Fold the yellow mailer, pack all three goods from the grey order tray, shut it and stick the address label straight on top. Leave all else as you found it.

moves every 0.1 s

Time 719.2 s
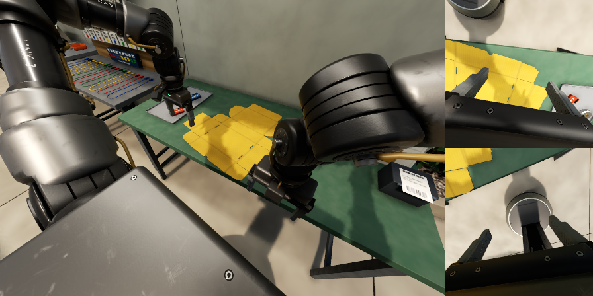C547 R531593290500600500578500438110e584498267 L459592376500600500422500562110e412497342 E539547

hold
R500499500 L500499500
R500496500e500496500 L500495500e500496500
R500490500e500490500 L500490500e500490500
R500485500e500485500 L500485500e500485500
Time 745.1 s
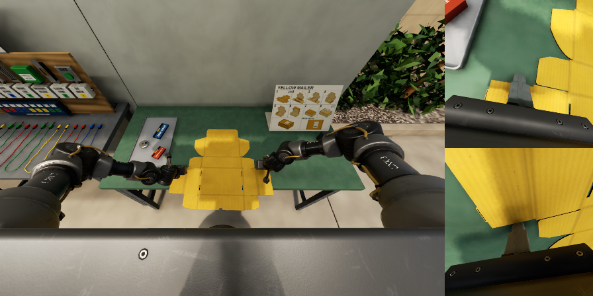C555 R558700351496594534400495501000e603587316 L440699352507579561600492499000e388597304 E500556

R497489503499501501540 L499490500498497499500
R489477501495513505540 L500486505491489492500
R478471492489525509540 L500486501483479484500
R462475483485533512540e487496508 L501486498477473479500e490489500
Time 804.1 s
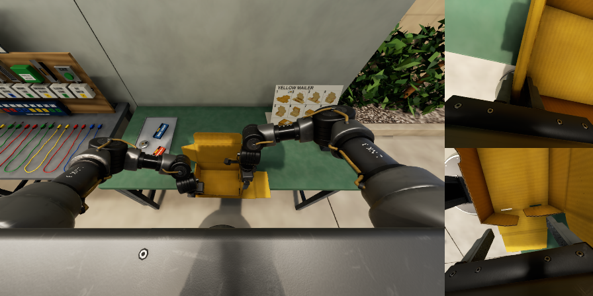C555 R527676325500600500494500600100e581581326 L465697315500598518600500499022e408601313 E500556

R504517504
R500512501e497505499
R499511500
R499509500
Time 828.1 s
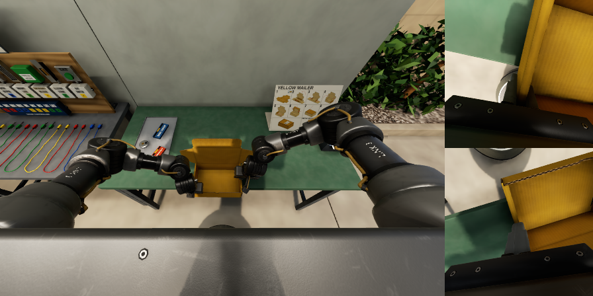C555 R524681327485597517401485501000e586578326 L463698315500598518600500500008e408601313 E500556

R500500500
R500491499499503500500
R499485496497517500500
R498483492495533500500
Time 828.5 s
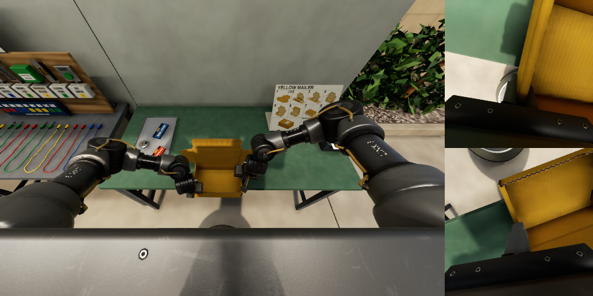C555 R524677326487598517402485514000e585577326 L463698315500598518600500499009e407601312 E500556

R496485488493544500500e482499504
R495487487492547500500e480499504
R494488488492547500500e480498504
R492489488492547500500
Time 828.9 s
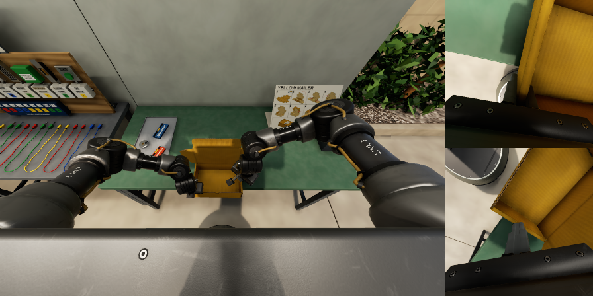C555 R522672321496599512428489569000e579577328 L463699315500598518600500499009e408601312 E500556

R490491489492547500500
R487494490492547500500e477495504
R485496492492547500500e477493504
R482496493492546501500e481494503
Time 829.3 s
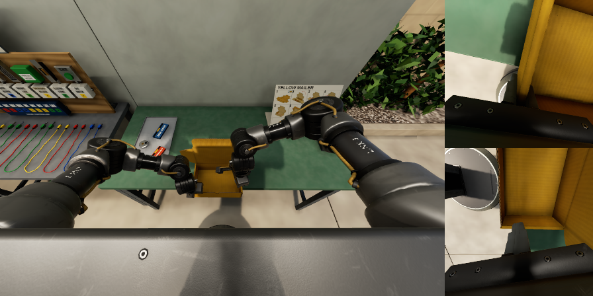C555 R517670318500600503481497598000e571576329 L463698315500598518600500499009e407601312 E500556

R474496493490540507500e496503499
R467497495490532513500
R463497498490528518500
R463498501491526519500
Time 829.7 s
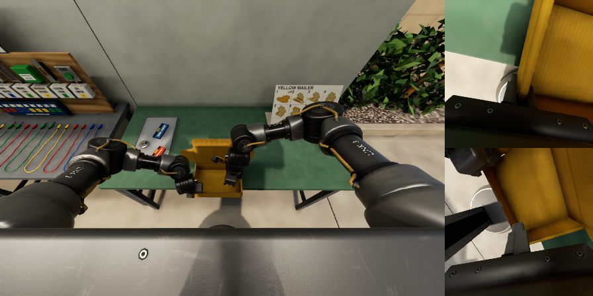C555 R505669316483598493524511597000e572579328 L463699315500598518600500499009e407601312 E500556

R463499507491526519500
R463501512491526519500
R464502516491526519500
R466502518491526520500
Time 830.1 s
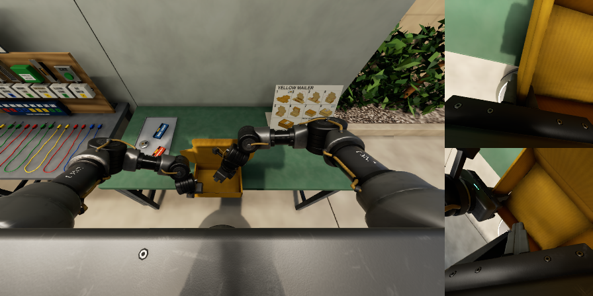C555 R491669320457590492549531581000e579588323 L463699315500598518600500499009e408601312 E500556

R468502520491526520500e513528483
R469502521491526519500
R468502521492527519500
R468503521492527519500
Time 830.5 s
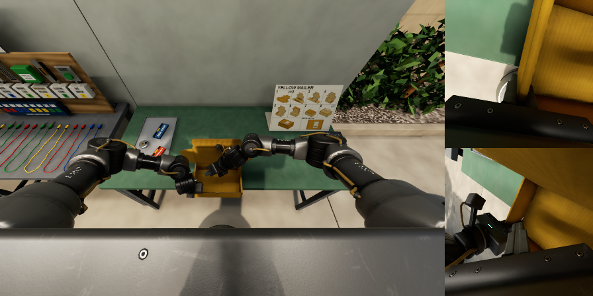C555 R479670328435576500563553556000e583599316 L463698315500598518600500499009e407601312 E500556

R469506520492527519500
R470508520492526519500
R473512518493522516500
R475514516495517513500
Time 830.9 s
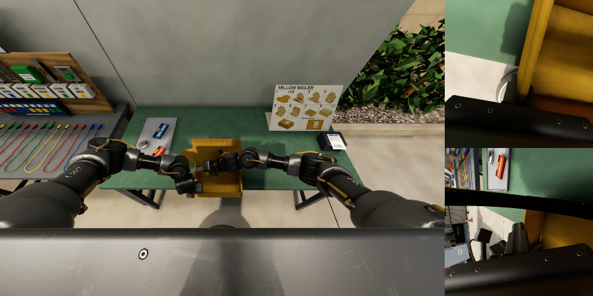C555 R467673335422561515562572529000e580613306 L463698315500598518600500499009e407601312 E500556

R479513512498511508500
R486511507
R493505504
hold
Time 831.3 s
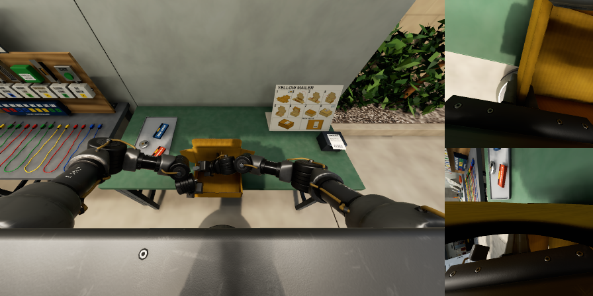C555 R463677338420557520561576524000e574618302 L463699315500598518600500499009e408601312 E500556

R500500500
hold
hold
R500502500 L500500500500500500507
R501504500
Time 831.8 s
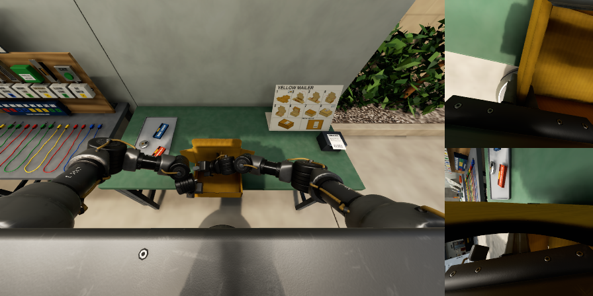C555 R463677338421557520561576525000e574618302 L463699315500598518600500499009e407601312 E500556

R501506499e499499502
R501507500e498499502
R500507500e497500501
R500507500e497502498 L500501500
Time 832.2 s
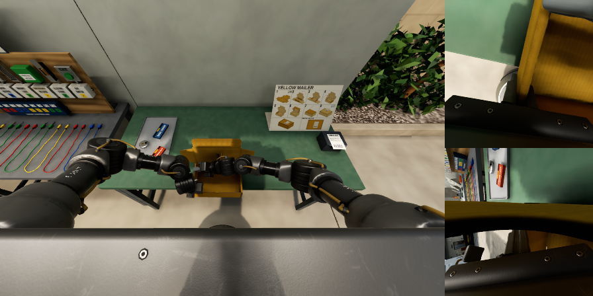C555 R463679338420557520560576525000e573618303 L463698315500598518600500499009e407601312 E500556

R500509500e496502498 L500502500
R500510500e496503498 L500503500
R501511500e496503498
R501510500499500498500e497503498
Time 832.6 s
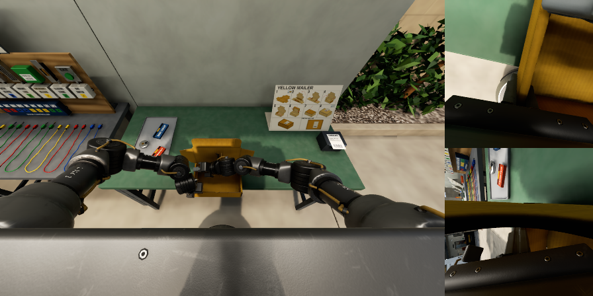C555 R462679338419556520559577525000e573618303 L463699316500598518600500499009e407601313 E500556

L500503500
hold
hold
hold
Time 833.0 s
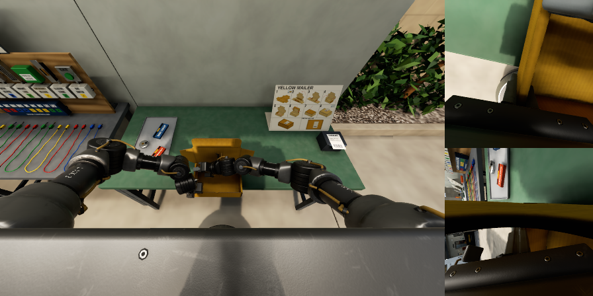C555 R463679338420556520559577525000e573618303 L463699316500598518600500499009e407601313 E500556

L500502500500500500510
L500502500500500500505
hold
R500509500 L500502500
hold
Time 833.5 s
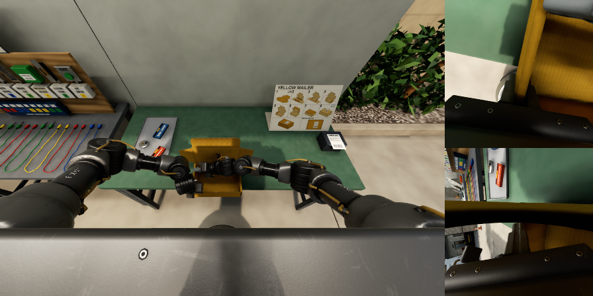C555 R463680338420556520560576525000e573618302 L463699315500598518600500499014e407601312 E500556

hold
L500501501500500500510
hold
hold
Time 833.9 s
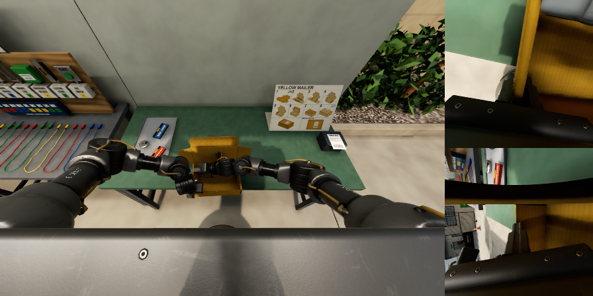C555 R463682338421557520561576524000e573619302 L463699315500598518600500499024e407601312 E500556

hold
hold
hold
R504497500 L500497500
R508493500 L500495500
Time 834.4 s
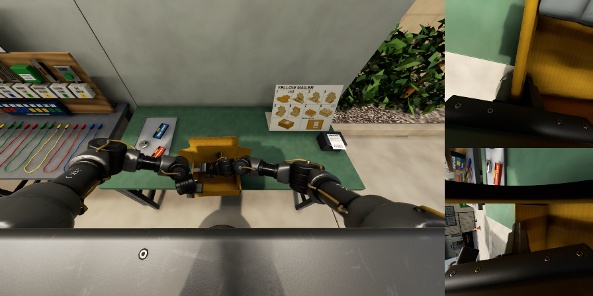C555 R463681338421558520561576524000e573619302 L463699315500598518600500499024e407601312 E500556

R508487500 L500493500500500500497
R503484500 L500494499500500500490
R495488499 L500495500
R490496500 L500498500500500500482
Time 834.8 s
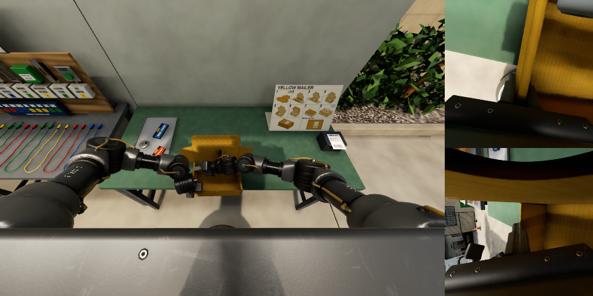C555 R464676338421558520561575524000e576617303 L463697315500598518600500500015e407600312 E500556

R491501500
hold
hold
hold
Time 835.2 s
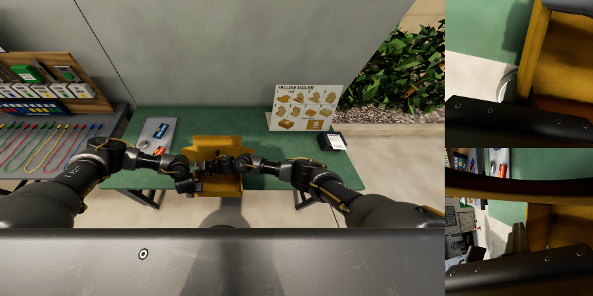C555 R462677338421558520561575524000e574617303 L463697315500598517600500499009e407600313 E500556

hold
L500501500501500500507
L500503500
R499502502 L500503500
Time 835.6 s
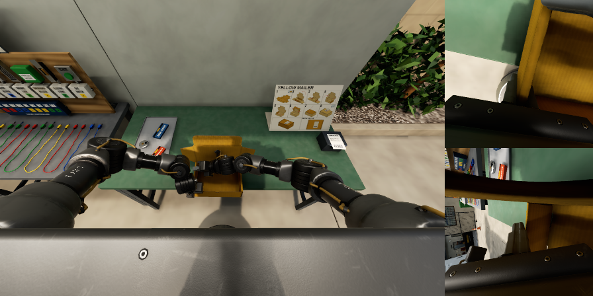C555 R462677338421558520561575524000e574617303 L463697315499598518600501499009e408600312 E500556

R499505503 L500501500500500499500
R499506503
R500506502 L500500500
R500506500 L500501500
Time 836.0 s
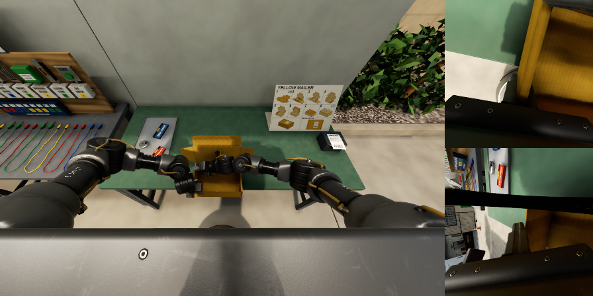C555 R462678339420557520561576525000e573618303 L463698315500598518600500499009e407600312 E500556

R501507500 L501502500
R501509500 L500503500
R500510501 L500503500
R500512501 L500503500
